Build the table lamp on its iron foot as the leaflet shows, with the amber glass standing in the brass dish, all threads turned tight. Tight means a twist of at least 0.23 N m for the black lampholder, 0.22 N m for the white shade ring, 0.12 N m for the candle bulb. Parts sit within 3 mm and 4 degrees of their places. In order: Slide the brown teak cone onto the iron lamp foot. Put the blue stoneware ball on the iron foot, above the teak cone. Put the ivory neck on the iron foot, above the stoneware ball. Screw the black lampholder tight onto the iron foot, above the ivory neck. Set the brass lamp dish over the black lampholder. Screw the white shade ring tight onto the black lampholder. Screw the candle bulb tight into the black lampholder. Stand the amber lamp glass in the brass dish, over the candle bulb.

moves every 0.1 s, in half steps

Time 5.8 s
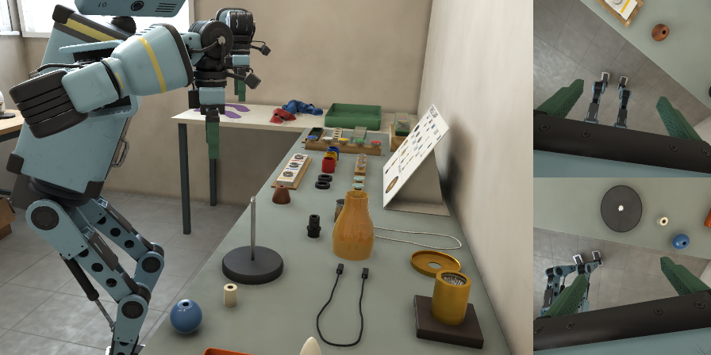C519 R476566470500600500517500401110e412536435 L482559594499600500516500401110e455514666

hold
B502499495
B507497484
B514494468
B521492453
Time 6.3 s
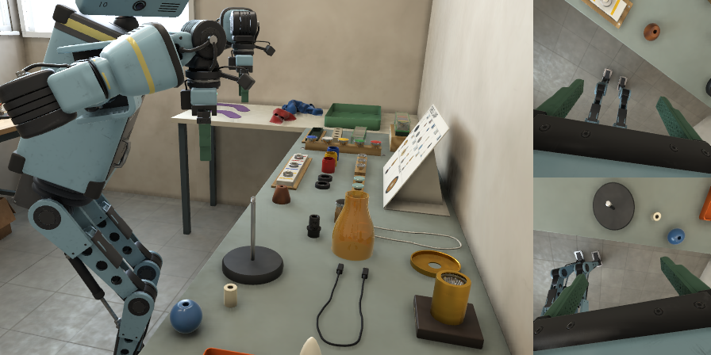C519 R472565463500600500511500401110e408536432 L487558586499600500510500401110e463514661

B527489441
B530487434
B531486429
B530487431
B528488436
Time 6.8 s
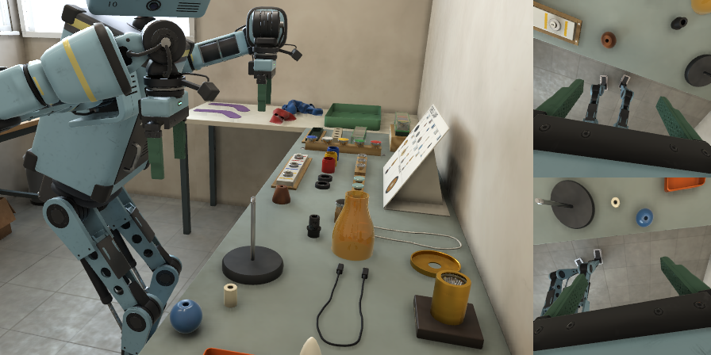C519 R458566437500600500486500401110e388536424 L503559553499600500485500401110e496514633

B524490445
B519492457
B512495473
B505498488
hold
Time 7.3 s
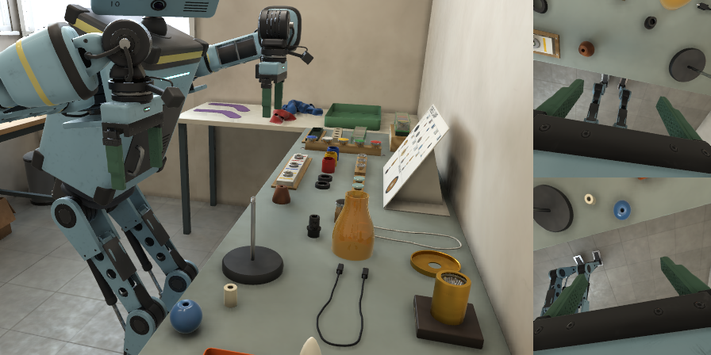C519 R449566426499600500475500403110e376536421 L507559536499600500474500403110e512514613

hold
hold
hold
hold
hold
hold
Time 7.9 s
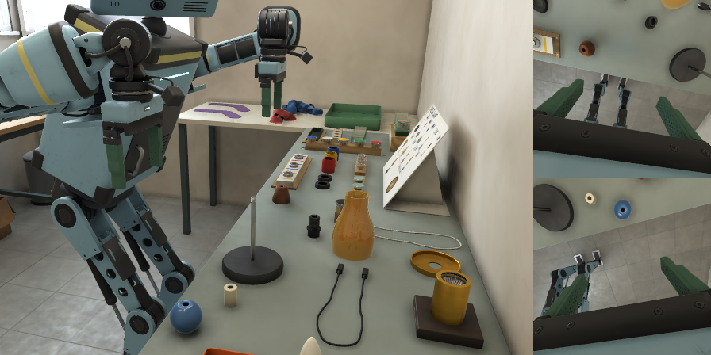C519 R449566427499600500475500403110e377536421 L506559537499600500474500403110e512514613

R500500500500500500475 L509496536500490500500
L518494573500480500500
L525490599500474500500
L526490605500472500500
L527490608500472500500e485498603
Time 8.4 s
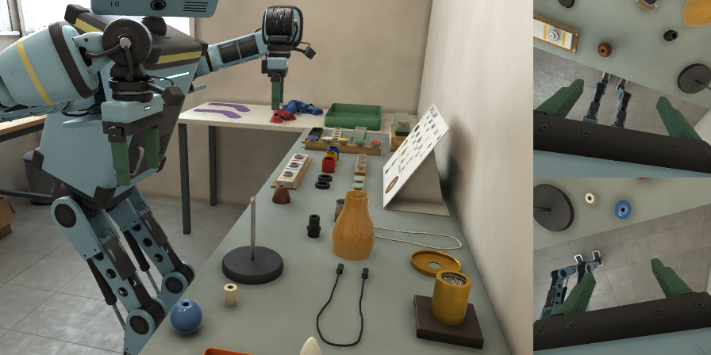C519 R449566427499600500475500403085e377536421 L511557556499600500491500400110e512515632

L527490608500472500500
L525488607500472500500
L525488609502470500500
L525490609502472500500
L527490608500472500500e458510587
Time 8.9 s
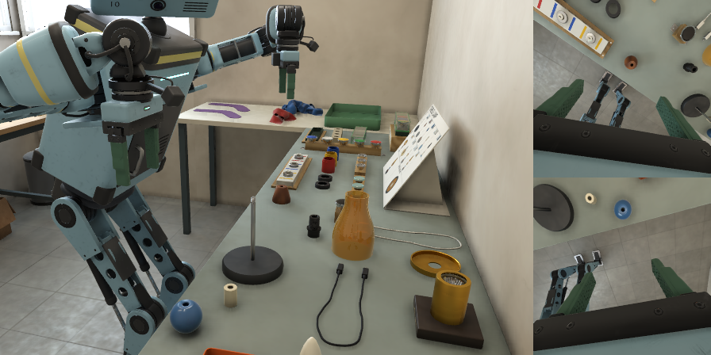C519 R449566427500600500475500403085e377536421 L519554585500600500518500402110e505517659

L527490608500472500500e452508584
L525490607502470500500
L525490607502470500500
L527490608500472500500
L527488608500472498500
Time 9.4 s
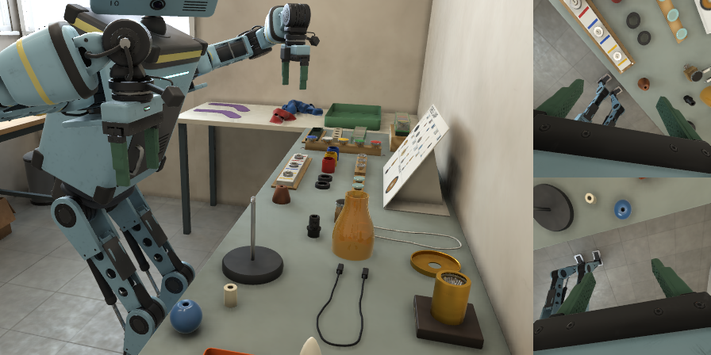C519 R449566427499600500475500403085e376536421 L526551614500600499544500410110e492521679

L526490605502472498500
L522492594502474500500
L520492582500480500500
L517494569500486500500
L514496554500490500500
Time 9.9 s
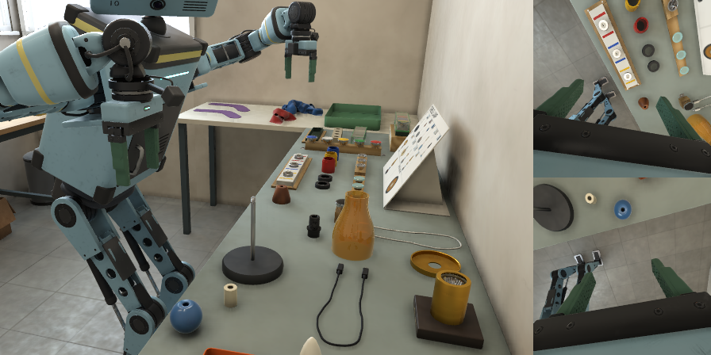C519 R449566427499600500475500403085e376536421 L532549638500600499562500421110e483525689

L508498532
R503502505500502500500
R516508534506510499500
R531516568512518500500
R544524595516524501500
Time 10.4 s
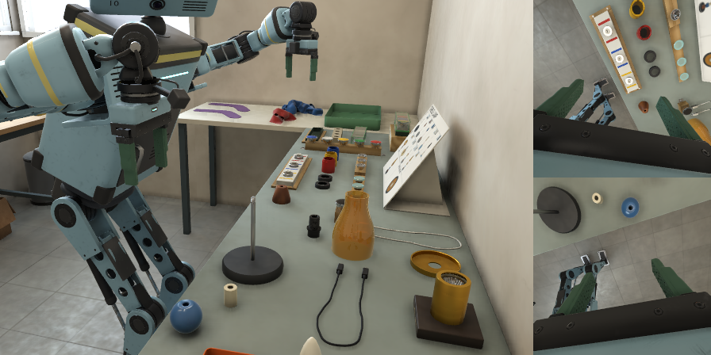C519 R452567434500600504468504405085e380536420 L533549642500600500563500423110e481526690

R551528610518530502500 L502500500
R556528619522534502500
R556528619522534502500
R557528624522532504500
R555528621524532505500
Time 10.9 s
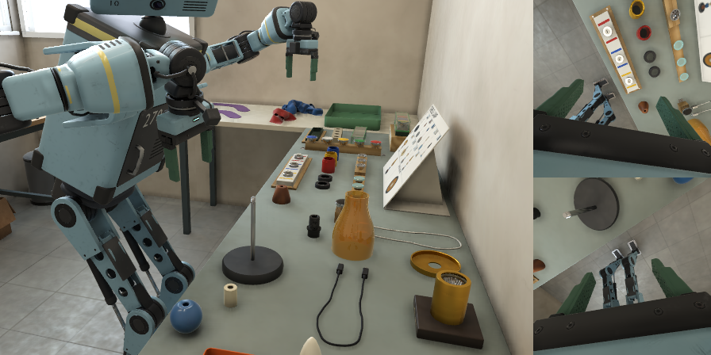C519 R467575465501598522442518421085e399534418 L533549642500600500563500423110e481526690

R557528622523534507500e588460508
R557528622523534509500e593452515
R561526624523534509500e599454524 Le496494499
R559530624522532511500
R559524620522530511500
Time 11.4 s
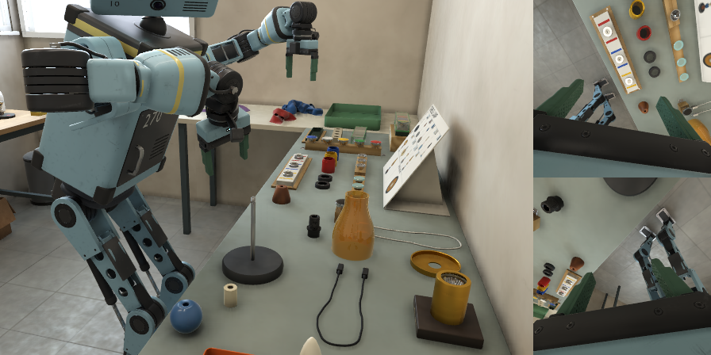C519 R483583498503592540420526446085e426525423 L533548642500600500563500423110e481525690

R557528620524530511500e604484550
R559528622524530513500e600492553
R561526622524530515500e600508561
R559526620524530515500e593518566
R556528615522528515500e583538564
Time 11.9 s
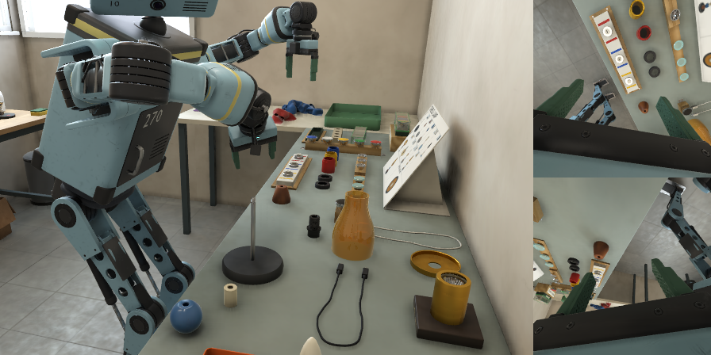C519 R498591530504582557405522476085e453525438 L533549642500600500563500423110e481525690

R547518593518520512500e560570547
R530514555511512506500e529588520
R515506517506506501500e505558503
Re498520498
hold
